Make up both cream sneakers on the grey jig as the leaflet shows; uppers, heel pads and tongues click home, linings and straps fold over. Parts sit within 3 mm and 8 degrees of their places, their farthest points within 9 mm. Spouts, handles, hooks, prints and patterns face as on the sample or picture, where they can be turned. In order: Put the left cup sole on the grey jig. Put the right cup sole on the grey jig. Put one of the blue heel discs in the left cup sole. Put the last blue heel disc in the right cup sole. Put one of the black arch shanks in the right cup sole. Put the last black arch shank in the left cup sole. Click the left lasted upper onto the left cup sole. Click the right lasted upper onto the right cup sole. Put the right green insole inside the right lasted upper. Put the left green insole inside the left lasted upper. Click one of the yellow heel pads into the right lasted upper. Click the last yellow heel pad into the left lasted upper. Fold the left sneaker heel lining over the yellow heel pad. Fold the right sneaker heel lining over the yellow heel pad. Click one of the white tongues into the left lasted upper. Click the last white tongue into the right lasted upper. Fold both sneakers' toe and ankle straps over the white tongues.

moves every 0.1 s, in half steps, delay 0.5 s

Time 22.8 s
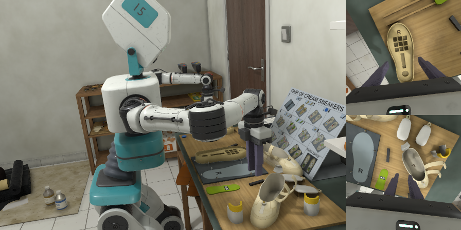C518 R560635479500600500532500405033e516563419 L540648653500600500490500400106e468573670

L500520500
hold
L500500500
L500500500500500500460
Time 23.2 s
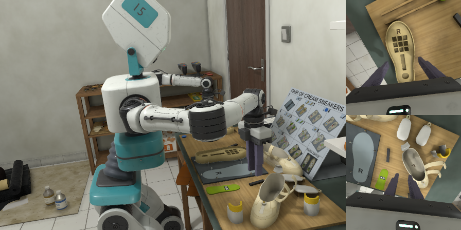C518 R560635479500600500532500405033e516563419 L540653653500600500491500400106e468574670

L500500500500500500460
L500500500500500500460
L500500500500500500460
L500500500500500500490
L499500502500500500490
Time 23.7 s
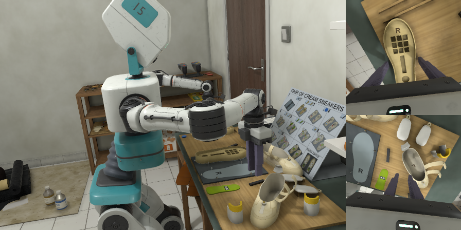C518 R560635479500600500532500405033e516563419 L540657653500600500490500400106e469575670

L500500500500500500490
L500500500500500500490
L500500500500500500490
L500500500500500500490
